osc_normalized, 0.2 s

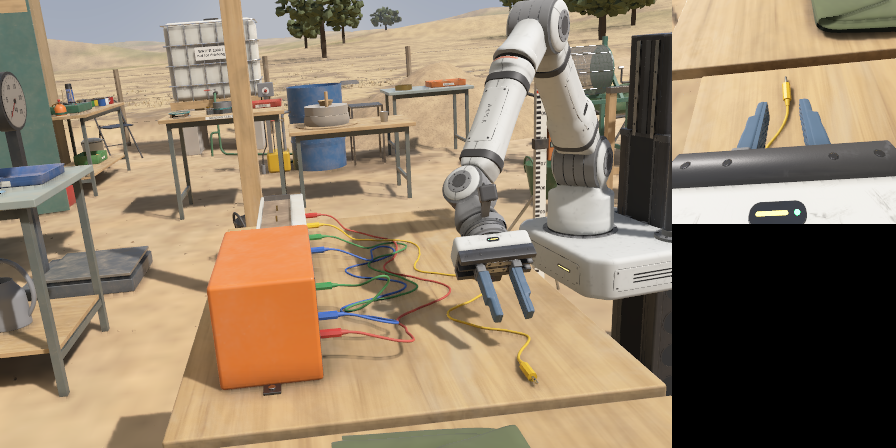R 512 525 65, 10 82 -56, 99 -14 -1, 33. Camera 898 1251 431, -19 -94 -27, -97 22 -8

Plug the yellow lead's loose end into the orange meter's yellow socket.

[0.021, 0.098, -0.070, 0.000, 0.000, 0.000, 0.41]
